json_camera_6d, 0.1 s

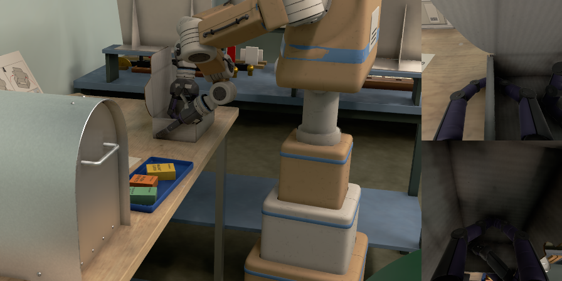R -91 -47 1825, -7 100 6, 98 8 -17, 0, tips 0 -6 144, 0 5 145. L -150 -25 1746, -79 48 38, 24 -33 91, 4, tips 0 10 144, 0 -11 146. Base. Camera 580, 2 -94 -33
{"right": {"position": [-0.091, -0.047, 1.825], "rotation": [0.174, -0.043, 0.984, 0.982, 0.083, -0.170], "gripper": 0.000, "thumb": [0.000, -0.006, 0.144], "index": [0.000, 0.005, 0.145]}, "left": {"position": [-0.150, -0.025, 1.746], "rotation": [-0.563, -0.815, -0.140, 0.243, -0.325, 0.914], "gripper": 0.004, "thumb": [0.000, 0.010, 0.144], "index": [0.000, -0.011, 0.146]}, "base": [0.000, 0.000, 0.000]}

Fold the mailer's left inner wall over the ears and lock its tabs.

{"right": {"position": [-0.087, -0.036, 1.831], "rotation": [0.178, -0.050, 0.983, 0.982, 0.076, -0.174], "gripper": 0.000, "thumb": [0.000, 0.001, 0.143], "index": [0.000, -0.006, 0.142]}, "left": {"position": [-0.148, -0.017, 1.749], "rotation": [-0.493, -0.854, -0.167, 0.251, -0.323, 0.912], "gripper": 0.000, "thumb": [0.000, 0.002, 0.141], "index": [0.000, 0.004, 0.139]}, "base": [0.000, 0.000, 0.000]}
